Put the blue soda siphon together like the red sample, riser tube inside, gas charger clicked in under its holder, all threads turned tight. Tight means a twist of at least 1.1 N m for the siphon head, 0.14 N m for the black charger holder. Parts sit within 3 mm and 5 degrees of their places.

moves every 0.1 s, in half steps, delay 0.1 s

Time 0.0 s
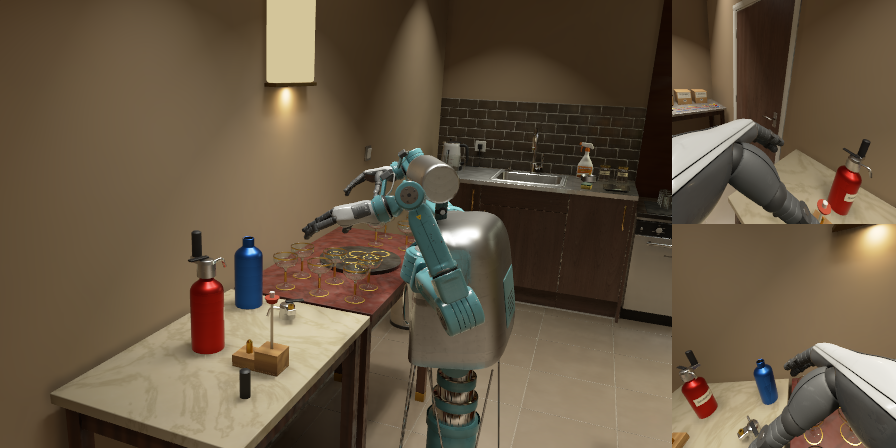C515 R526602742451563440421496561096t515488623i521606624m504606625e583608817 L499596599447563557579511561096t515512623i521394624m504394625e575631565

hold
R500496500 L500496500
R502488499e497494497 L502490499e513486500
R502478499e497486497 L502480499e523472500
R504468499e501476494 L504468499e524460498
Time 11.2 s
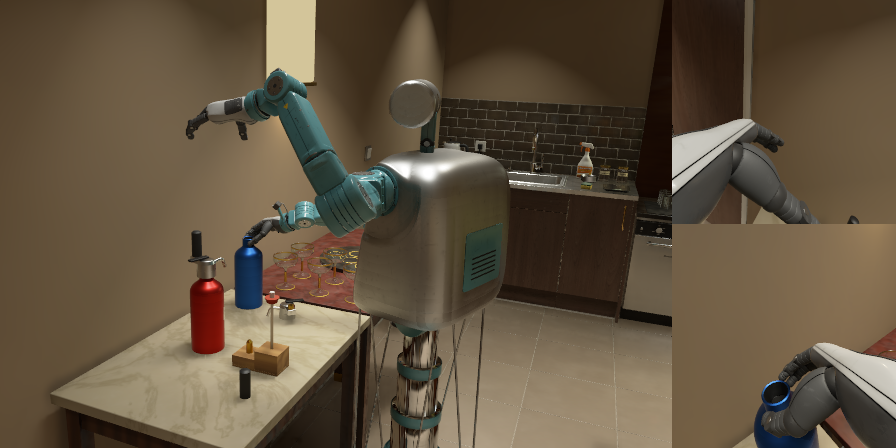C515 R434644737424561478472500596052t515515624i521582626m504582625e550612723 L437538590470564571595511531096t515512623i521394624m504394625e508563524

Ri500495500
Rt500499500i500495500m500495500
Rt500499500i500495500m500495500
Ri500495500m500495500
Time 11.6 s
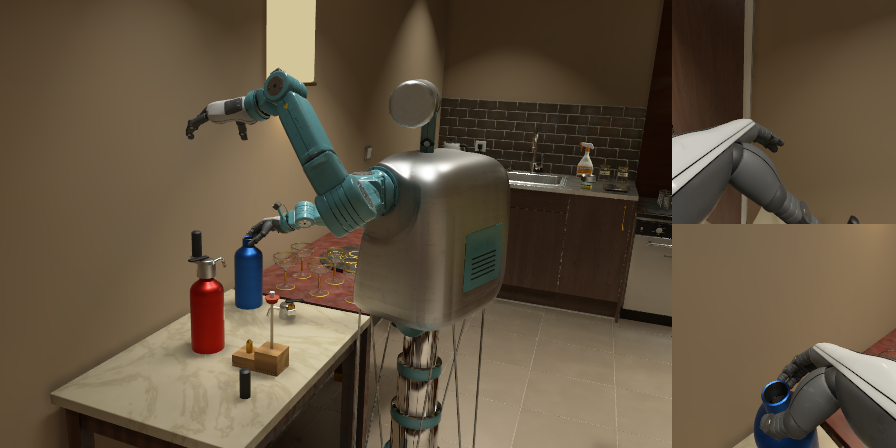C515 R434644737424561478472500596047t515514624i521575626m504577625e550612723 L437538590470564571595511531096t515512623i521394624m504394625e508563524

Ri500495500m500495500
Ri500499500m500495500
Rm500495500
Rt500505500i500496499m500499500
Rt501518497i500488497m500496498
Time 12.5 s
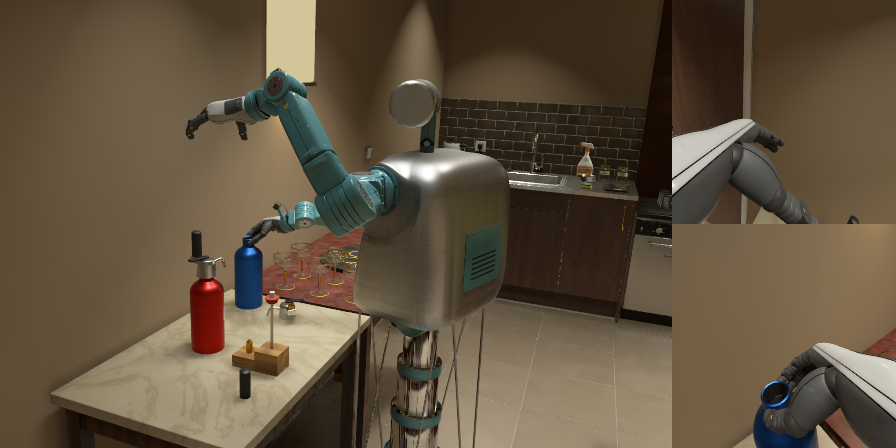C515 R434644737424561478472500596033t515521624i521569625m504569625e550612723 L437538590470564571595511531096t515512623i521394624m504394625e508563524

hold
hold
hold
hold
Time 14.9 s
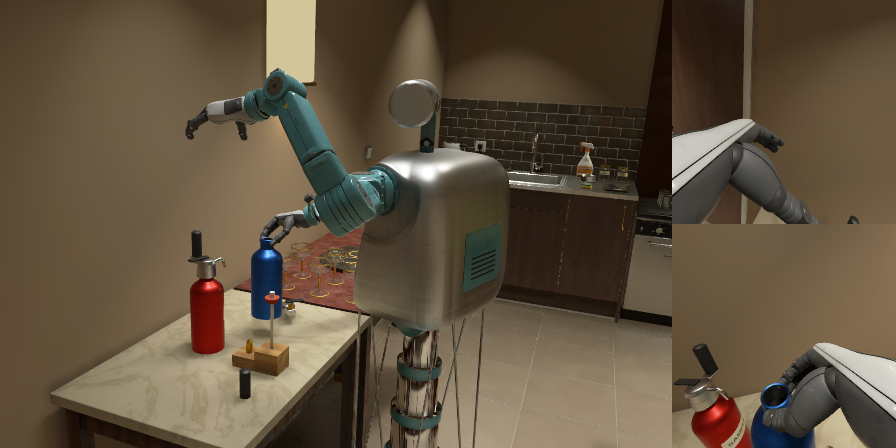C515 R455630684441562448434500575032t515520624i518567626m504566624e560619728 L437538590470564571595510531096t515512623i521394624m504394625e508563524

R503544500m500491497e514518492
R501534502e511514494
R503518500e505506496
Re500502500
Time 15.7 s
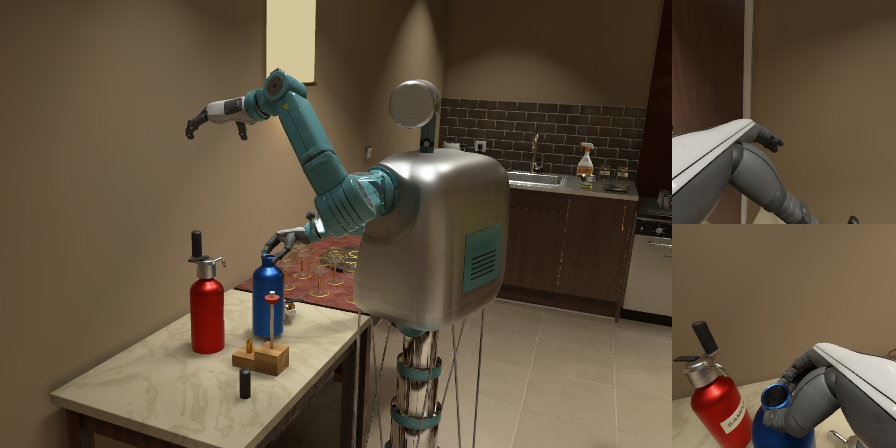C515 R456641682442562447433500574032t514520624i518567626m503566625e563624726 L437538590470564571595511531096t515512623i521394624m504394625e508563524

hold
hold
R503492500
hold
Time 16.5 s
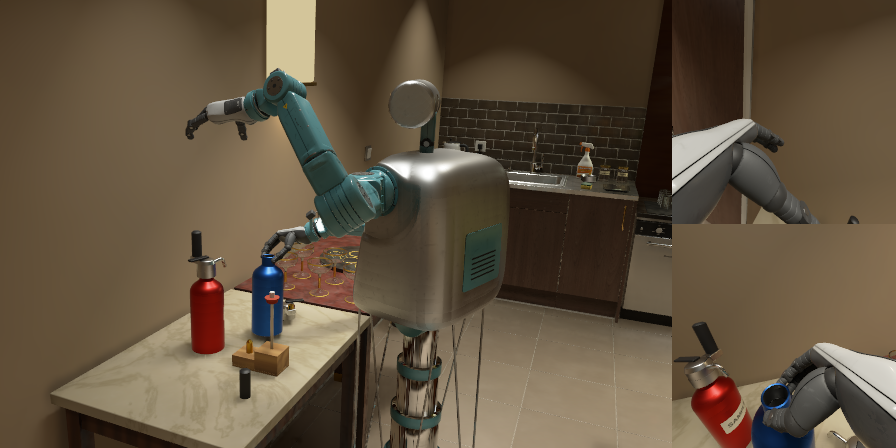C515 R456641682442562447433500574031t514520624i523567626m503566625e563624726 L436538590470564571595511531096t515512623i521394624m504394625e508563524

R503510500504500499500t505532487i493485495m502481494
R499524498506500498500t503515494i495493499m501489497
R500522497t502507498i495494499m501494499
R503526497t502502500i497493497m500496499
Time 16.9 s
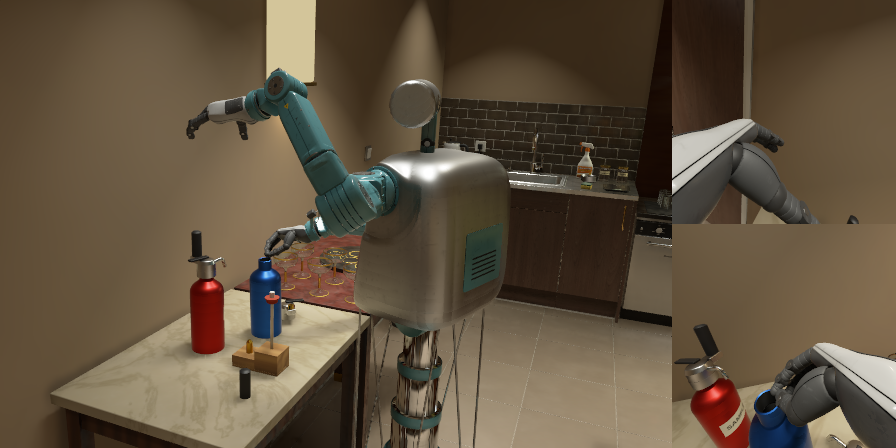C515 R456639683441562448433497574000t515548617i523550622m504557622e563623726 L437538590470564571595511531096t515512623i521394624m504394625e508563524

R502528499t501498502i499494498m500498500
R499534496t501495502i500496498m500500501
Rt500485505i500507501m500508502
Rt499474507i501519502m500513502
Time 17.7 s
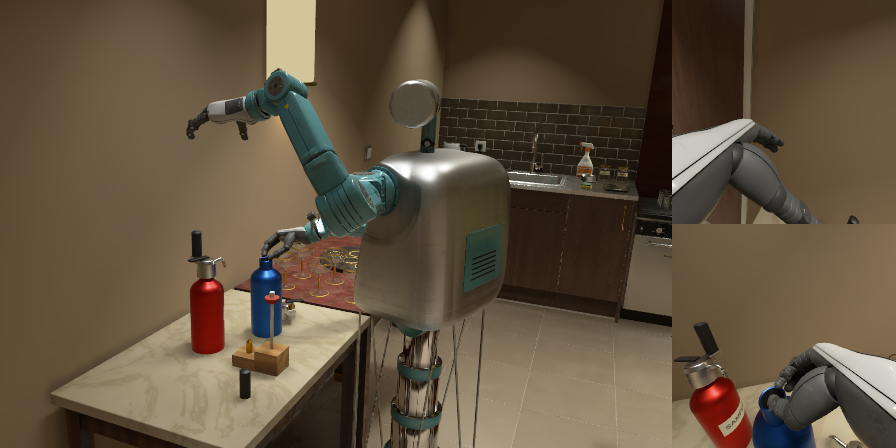C515 R456641683441562448432497574026t521532622i523569625m504575625e563624726 L437538590470564571595511531096t515512623i521394624m504394625e508563524

Rt493482499i499500500m500499500
Ri499495500
Rt495496499
Rt495501500
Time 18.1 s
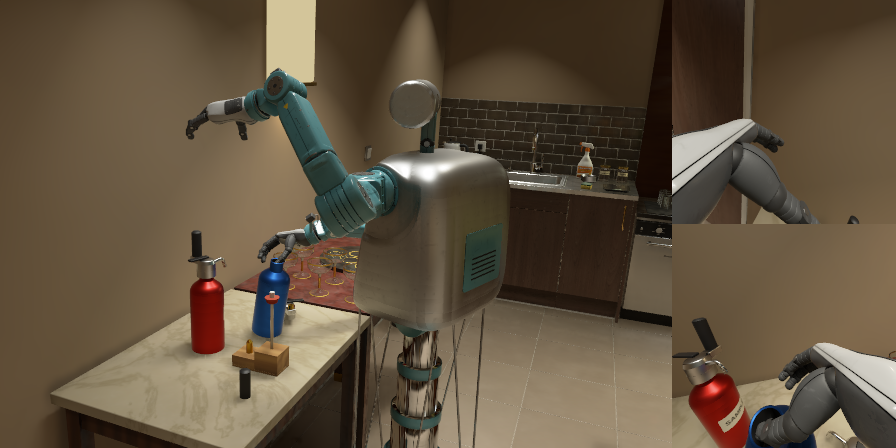C515 R456642682442563448432498574059t515504624i521580626m504577626e563624725 L437538590470564571595511531096t515512623i521394624m504394625e508563524

Rt496504500
Rt497506500
Rt497507500
Rt499506500
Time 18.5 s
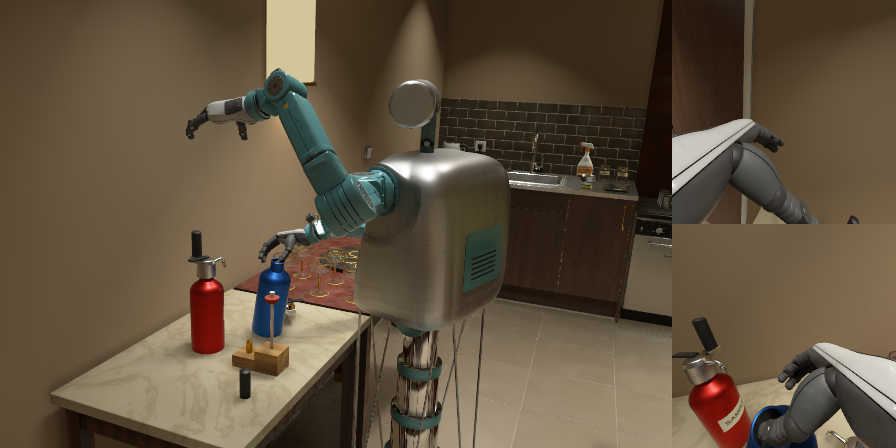C515 R456642682442563448432498574054t513508624i521578626m504577626e563624725 L437538590470564571595511531096t515512623i521394624m504394625e508563524

Rt500505500
Rt500505500
hold
Rt500496500i500505500m500505500
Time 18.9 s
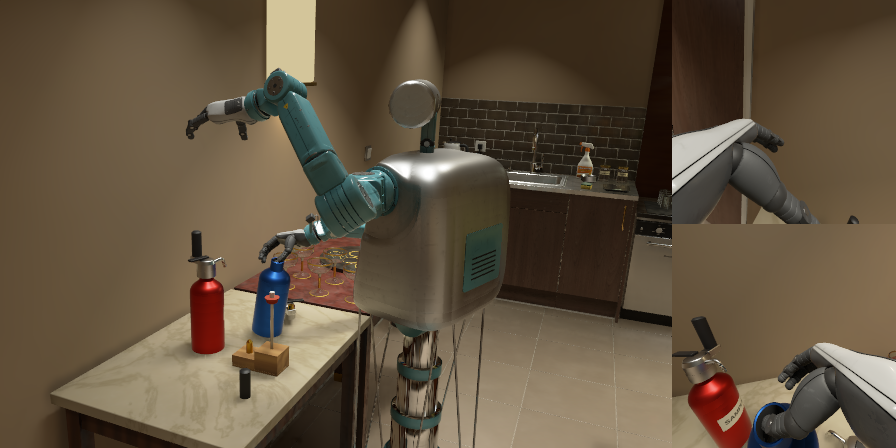C515 R456643682442563448432498574047t513516624i521578626m504577626e563624725 L437538590470564571595511531096t515512623i521394624m504394625e508563524

Rt500494500
Rt501493500
Rt500494500
Rt500494500
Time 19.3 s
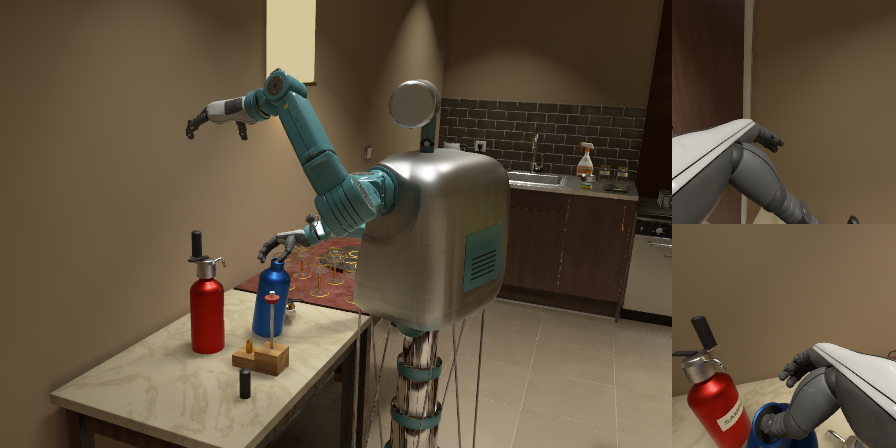C515 R456643682442563448432498574053t514514624i521582626m504582626e563624725 L437538590470564571595511531096t515512623i521394624m504394625e508563524

hold
R504498502t500491499i500504500m500505500
R511488507t500485499i500509500m500510500
R516474513t501485499
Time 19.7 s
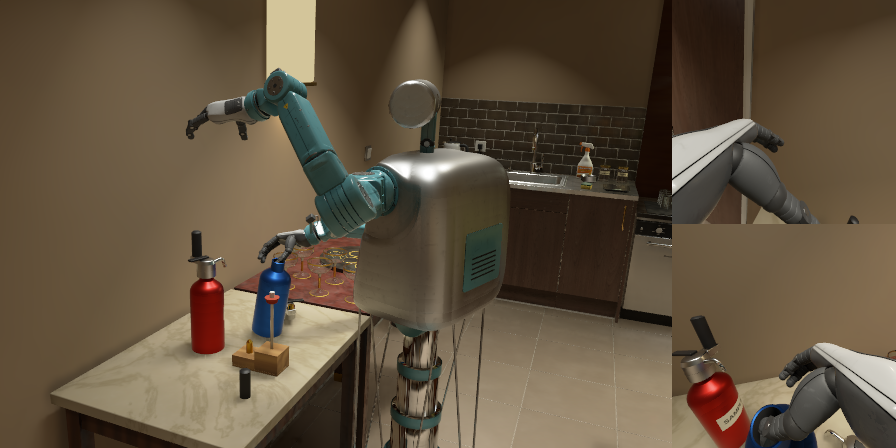C515 R456643683442563449432498574059t515510624i521583626m504583626e563624725 L437538590470564571595511531096t515512623i521394624m504394625e508563524

R519466518t500489499
R522462518e511482530
R525458521t499499500i500501500
R519464518t500505501
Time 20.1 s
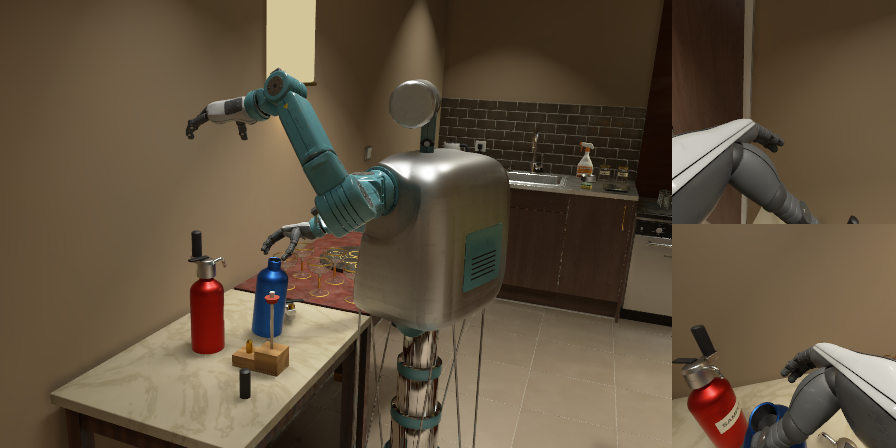C515 R460637686442563449433498574082t515495623i521591626m504592625e566622730 L437538590470564571595511531096t515512623i521394624m504394625e508563524

R510482510t500507501
hold
hold
hold
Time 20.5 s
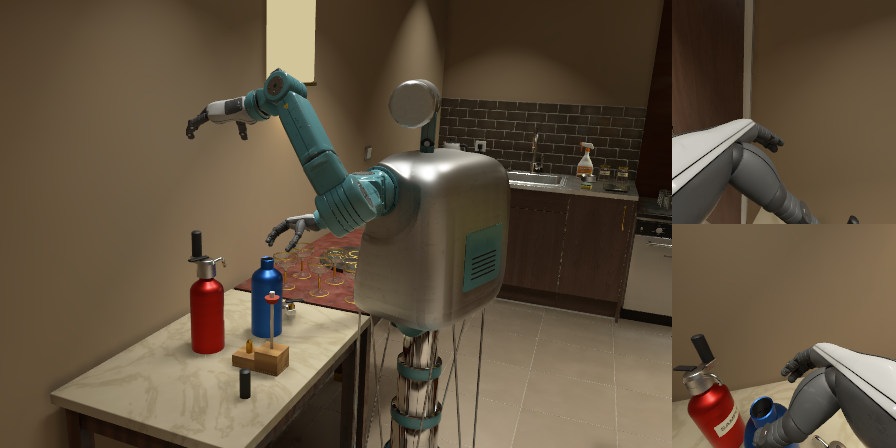C515 R463632688442563449432498574076t515500624i521592626m504592625e567620733 L437538590470564571595511531096t515512623i521394624m504394625e508563524

hold
hold
R498500501
R498502501
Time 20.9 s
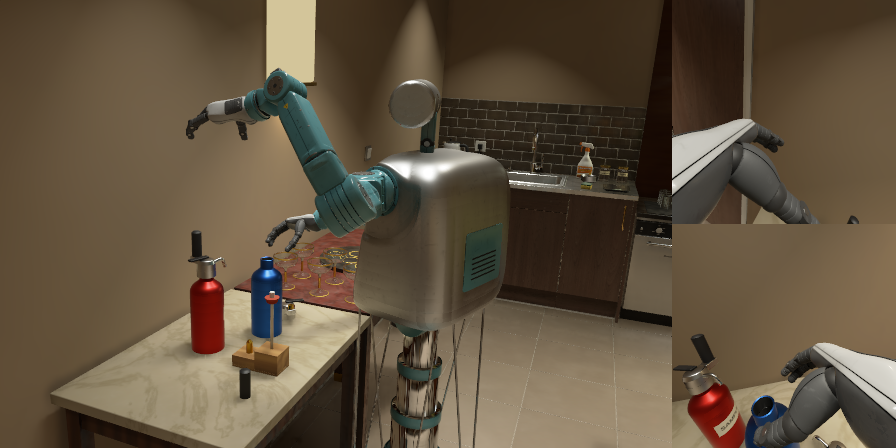C515 R462632688442563449432498574076t515501624i521592626m504592625e567620733 L437538590470564571595511531096t515512623i521394624m504394625e508563524

hold
hold
hold
Ri500501500m500499500
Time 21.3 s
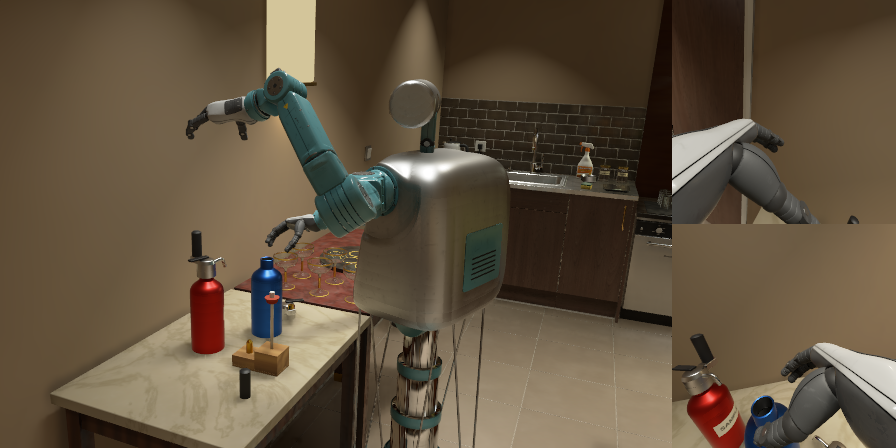C515 R462632688442563449432498574076t515501624i521592626m504592625e567620733 L437538590470564571595511531096t515512623i521394624m504394625e508563524

Rt500497500i499504500m500487497
Rt500492500i497509499m501465482
Rt500489499i495511498m502459463
Rt500490499i495509498m502469455
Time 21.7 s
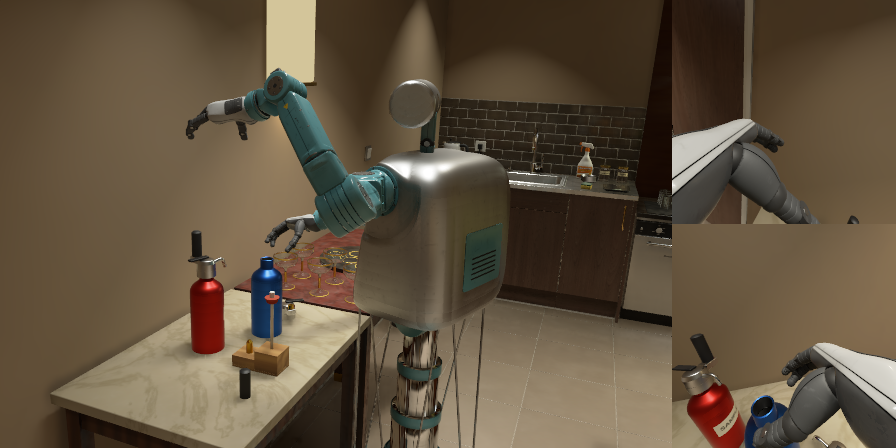C515 R462632688442563449432498574073t515498624i520596625m504574620e567620733 L437538590470564571595511531096t515512623i521394624m504394625e508563524

Ri497505499
hold
Rm500499496
hold
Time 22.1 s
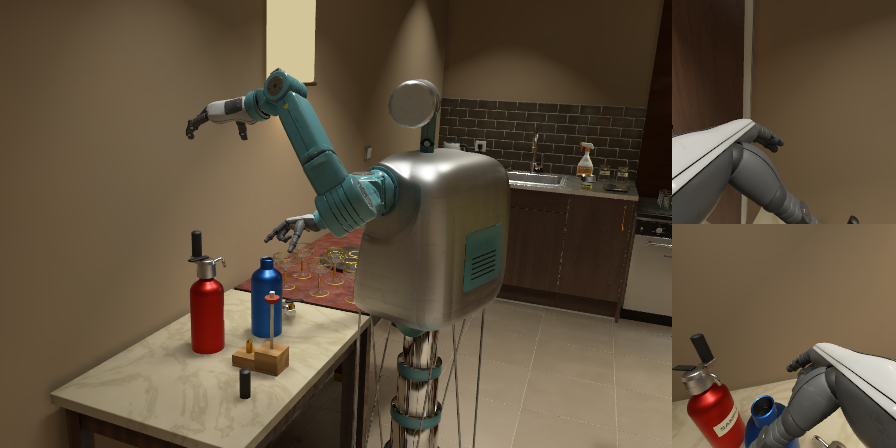C515 R462632688442563449432498574072t515488623i515606624m506544576e567620733 L437538590470564571595511531096t515512623i521394624m504394625e508563524

R496496485500492503500t500510502i500495502
R490488459498480504500t500515502i500489502
R489482435497470503500t500515501i500489501
R489482419498464501500t500510500i500488500e468474498
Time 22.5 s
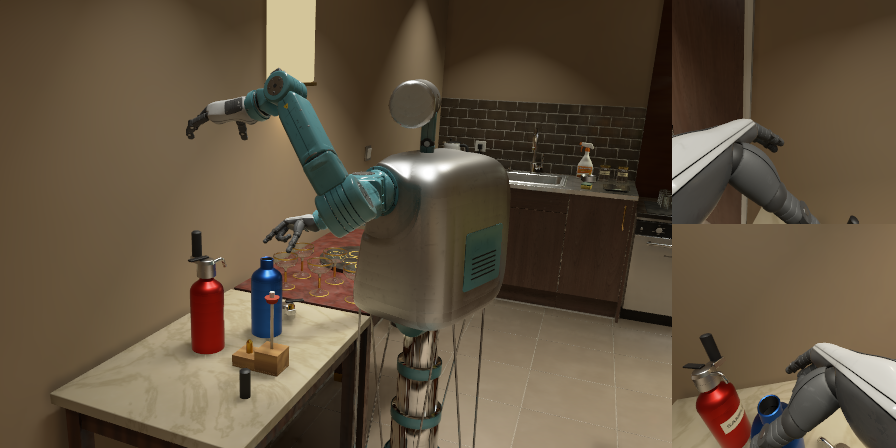C515 R462631684445562445428497569060t515497625i515600625m506543575e566620733 L437538590470564571595511531096t515512623i521394624m504394625e508563524

R494486410500460500500t500509500i500490500e461470496
R500494405503460497500t500511500i500488500e458470490
R507500400505460496500t500511500i500489500e456472484
R511506399505460496500t500509500i500489500e457474478
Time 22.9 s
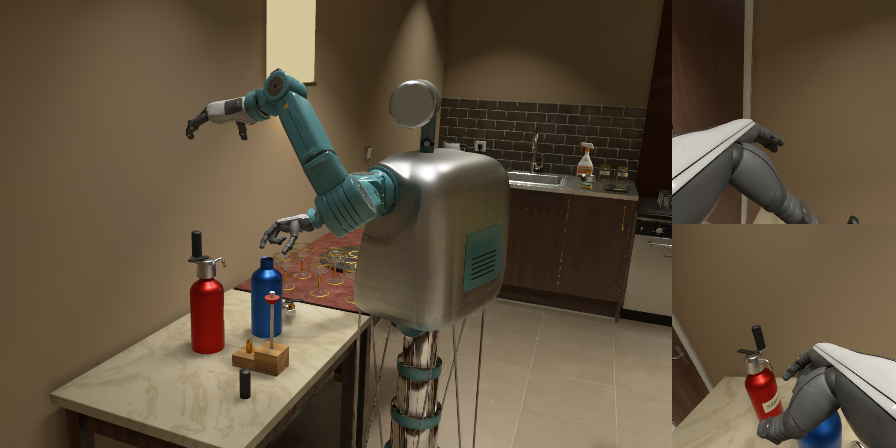C515 R461629666462562432412497547039t515510625i515585626m506543575e558614731 L437538590470564571595511531096t515512623i521394624m504394625e508563524

R514514399502462496500t500507500i500495500e460478473
R515518401500466497500t500501500i500495500e461480470
R509526413500474497500t500503500e462476472
R503538431500484497500t501506499i501491499m500500499e471492467
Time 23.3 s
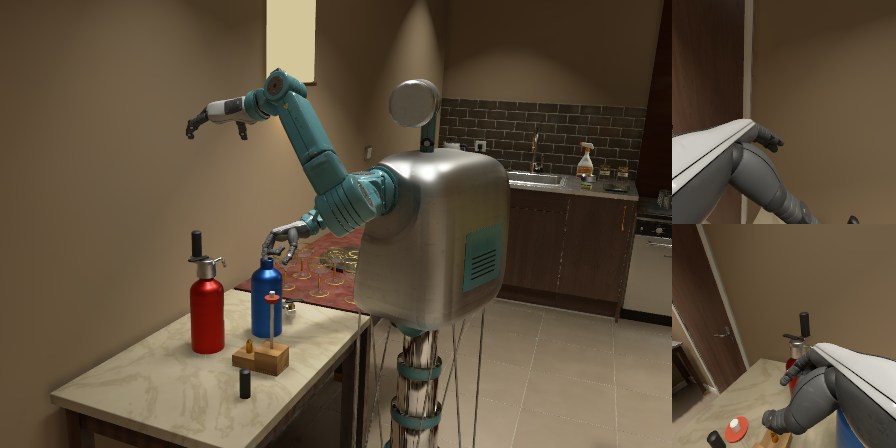C515 R465631644482564425402499522025t515519625i515575626m506543574e549610725 L437538590470564571595511531096t515512623i521394624m504394625e508563524

R498534456t500502500i500498500m500501500e485504471
R501520479
hold
R500500500t500499500
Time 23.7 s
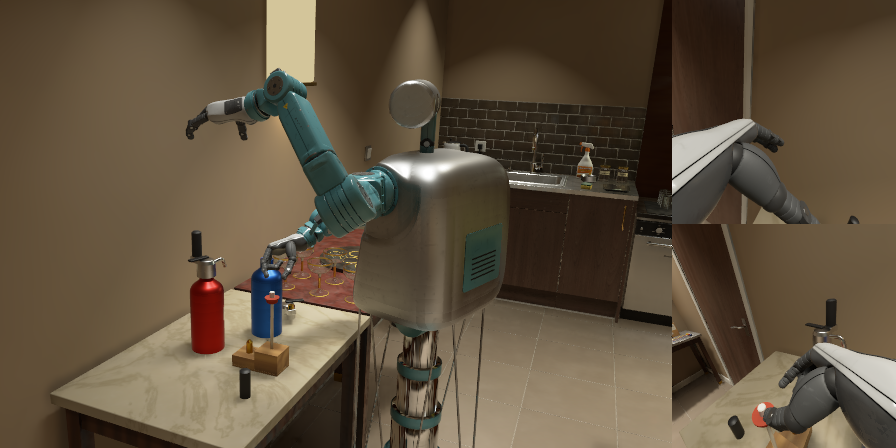C515 R465637634489565425401500515021t515522625i516571626m506544574e545609720 L437538590470564571595511531096t515512623i521394624m504394625e508563524

hold
R499502498
R497516490
R496530480498500501500
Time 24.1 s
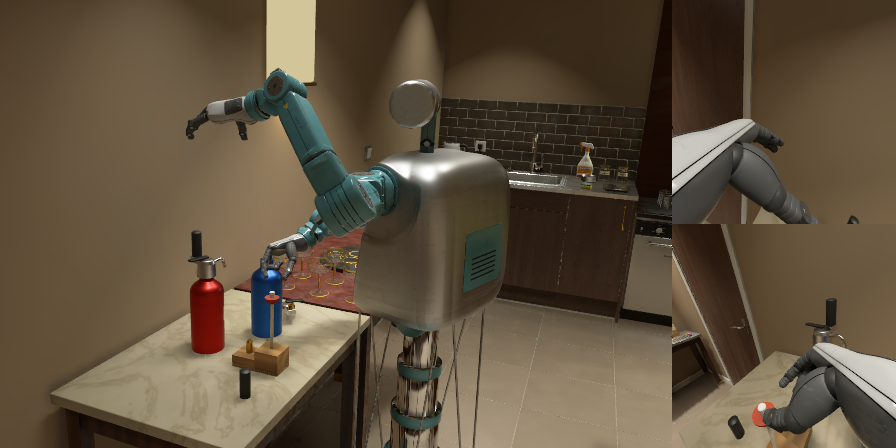C515 R465637634489565425401500515022t515521625i515572626m506544574e545609720 L437538590470564571595511531096t515512623i521394624m504394625e508563524

R496536473
R495534471
R494528474
R495522478
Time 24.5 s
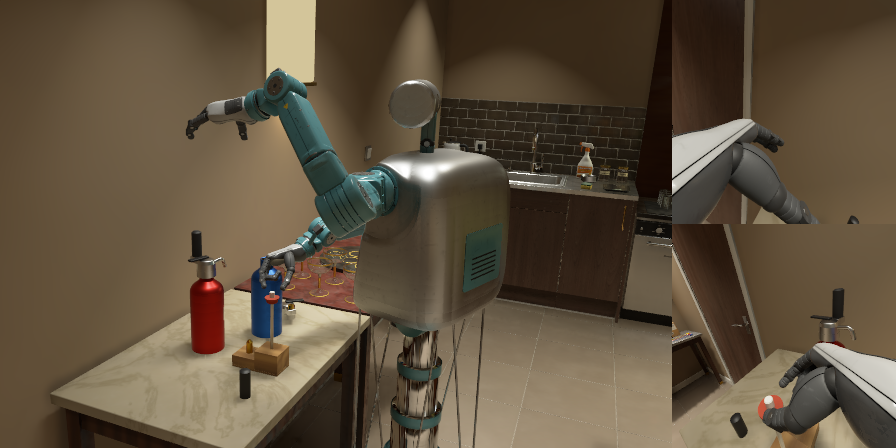C515 R464644629488564424401500515022t515521625i515572626m506544574e545614714 L437538590470564571595511531096t515512623i521394624m504394625e508563524

R497512487
hold
hold
Rt500504500i500497500
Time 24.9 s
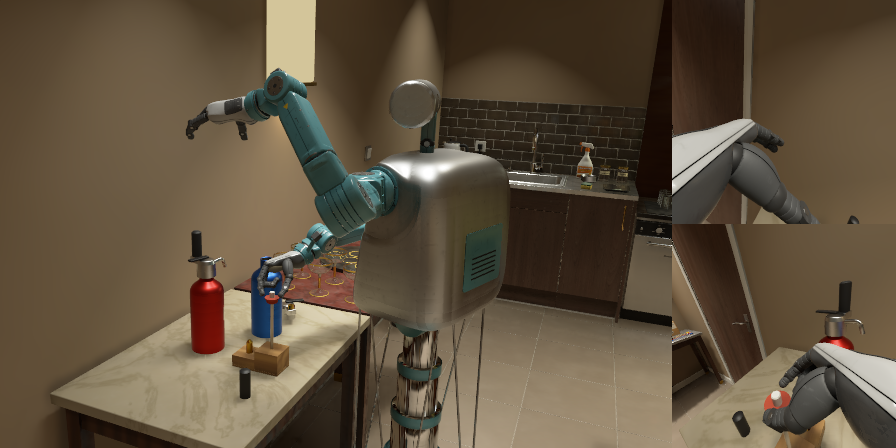C515 R464647626488564424401500515022t515521625i515572626m506544574e545615711 L437538590470564571595511531096t515512623i521394624m504394625e508563524

Rt500510500i500491500
Rt500505500i500494500
Rt501512497i501488497m500500499
Rt500502500i500497500m500499500
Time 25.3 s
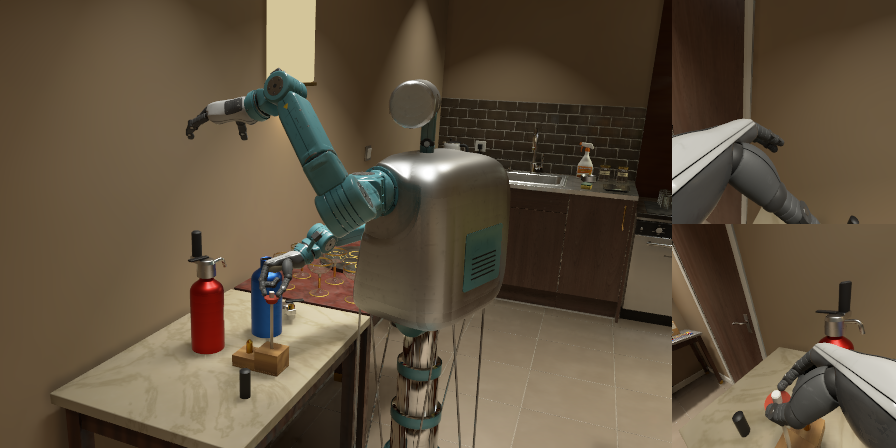C515 R464647626488564424401500515011t515528625i516565626m506544574e545615711 L437538590470564571595511531096t515512623i521394624m504394625e508563524

Rt500503499i500497499
Rt501516495i502484495m500500498
Rt503531487i505470486m500500497
Rt504537482i507466482m500500497
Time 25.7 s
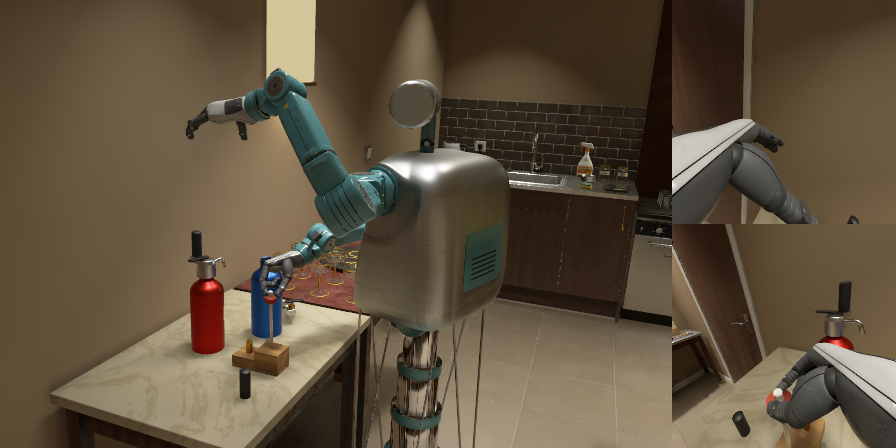C515 R464647626488564424401500515005t516531624i516560624m506543573e545615711 L437538590470564571595511531096t515512623i521394624m504394625e508563524

R500500500i506469483m500500497
R500500500t503537483i506472486m500500497
Rt502534485i505477489m500500497
Rt501530488i504481492m500500497
Rt501525490i503485494m500500497
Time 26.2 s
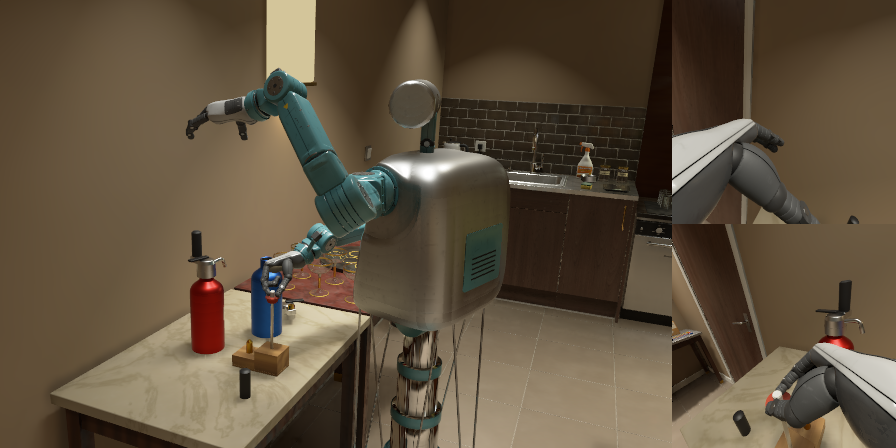C515 R464647626489564424401500515004t517530625i516555624m506544569e545615711 L437538590470564571595511531096t515512623i521394624m504394625e508563524

R500486500t500519494i502491497m500500497
R500462500t499516495i501493498m500500497
R500436500t499514496i500494498e484466515
R500418500t500512496m500501498e481456518
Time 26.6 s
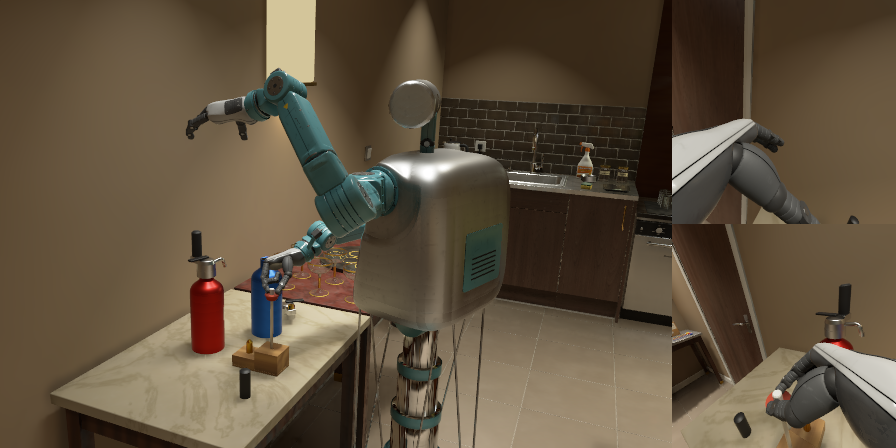C515 R464643626488564424401500515005t516531624i516558625m506544565e544614711 L437538590470564571595511531096t515512623i521394624m504394625e508563524

R499408511e482450525
R499404527500502500500t501514496i502490497m500501499e483432539
R499406547500506500500t502515496i503486495e487414554
R498410561500508500500t502517494i503482493e496406559
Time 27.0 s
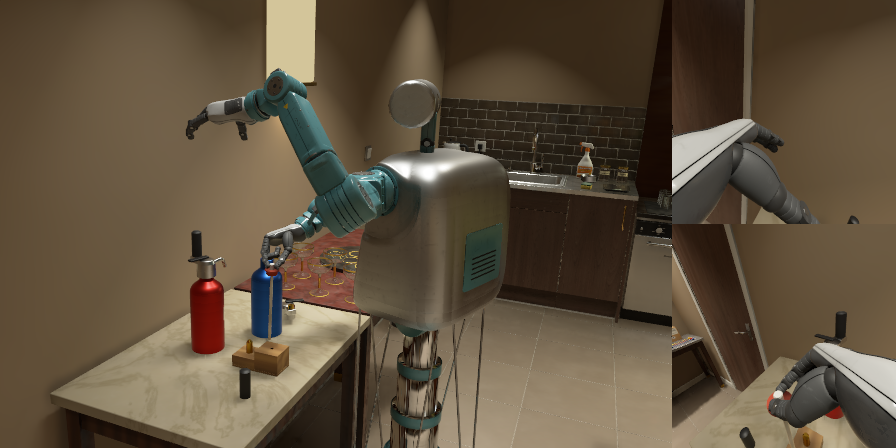C515 R464625628488564424401500516002t515535623i516558625m506545563e540603717 L437538590470564571595511531096t515512623i521394624m504394625e508563524

R496414568500510500500e505400560
R494414572500510500500t502515495i502484494e513410554
R491418574500510500500t501513496i502486495e519428546
R486420575500508500500t501511497i502487496
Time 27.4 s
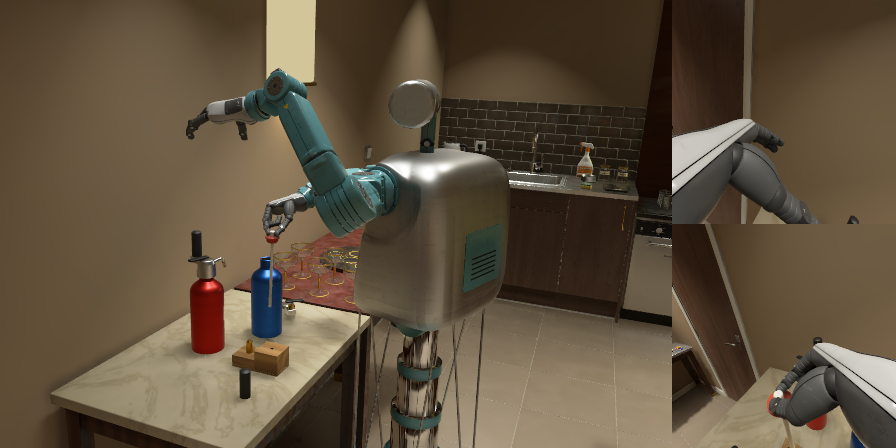C515 R462607642482564425403499523001t515536623i516558625m506545563e541584729 L437538590470564571595511531096t515512623i521394624m504394625e508563524

R484424579499508498500t501510497i502489496
R482430583499510498500t501508498i501491497
R482438589500512500500t501506499i501493498
R482448592500512500500t501505499i501495499
